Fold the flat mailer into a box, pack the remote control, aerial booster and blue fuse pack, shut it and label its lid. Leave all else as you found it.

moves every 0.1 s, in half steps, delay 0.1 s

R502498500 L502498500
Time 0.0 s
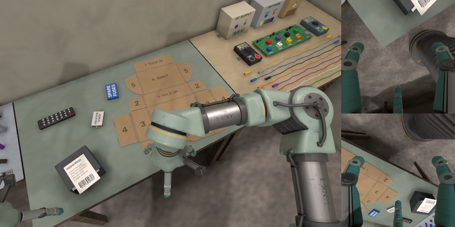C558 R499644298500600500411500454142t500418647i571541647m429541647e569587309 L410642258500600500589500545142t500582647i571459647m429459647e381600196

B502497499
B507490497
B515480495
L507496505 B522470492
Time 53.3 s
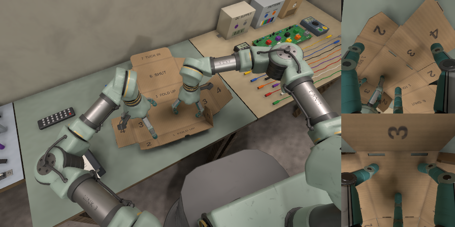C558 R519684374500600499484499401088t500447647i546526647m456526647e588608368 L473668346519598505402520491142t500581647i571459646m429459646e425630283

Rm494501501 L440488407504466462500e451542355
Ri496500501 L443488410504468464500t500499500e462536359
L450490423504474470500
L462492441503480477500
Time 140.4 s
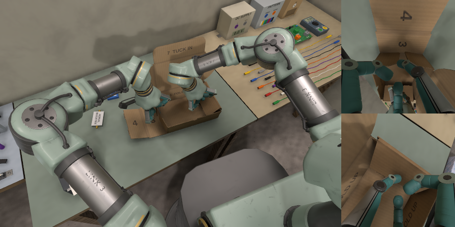C558 R535674380546587519541499409009t500499647i516510608m484510608e570590360 L486662358513599506421507561011t500502648i517490608m483491608e439584299

hold
hold
hold
hold
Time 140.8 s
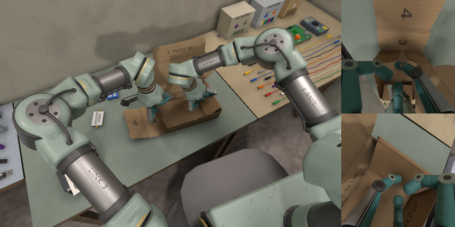C558 R535674380546587519541499409009t500500646i516510608m484510608e570590360 L486662358513599505421507561009t500500647i517490608m483491608e440584300

R504498499t500501501 Lt500510503i502499509m498499509
Lt500536508i515491529m485491529
Lt500563505i538478538m462478538
Lt500569497i546473529m454473529
Li540477511m460477511
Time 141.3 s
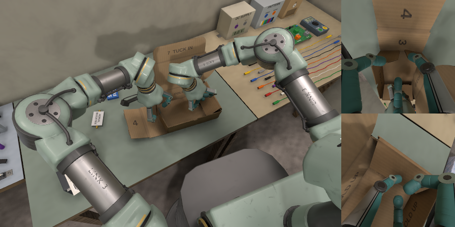C558 R535674380546587519541499409010t500501647i516510608m484510608e570590360 L486662358513599505421507561075t500546655i539477643m461477643e439584300

Rt500499500 Lt500524493m477487500
Li509495498m491495498
hold
Rt500499500 Lt500497499i498501499m502501499
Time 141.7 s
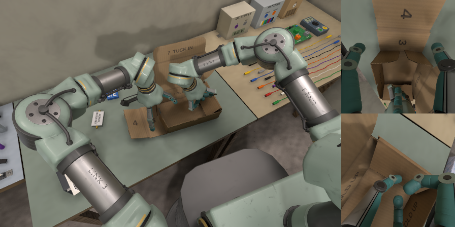C558 R535674380546587519541499409009t500501647i516510608m484510608e570590360 L486662358513599505421507561142t500581647i570460647m429459647e439584300

L500508502500502500500t500493500i496502500m504502500
L497520505500504500500t500495500i496503500
L494536510500506500500i499501500m502501500
L490548512500508500500t500495502i491505503m509505503
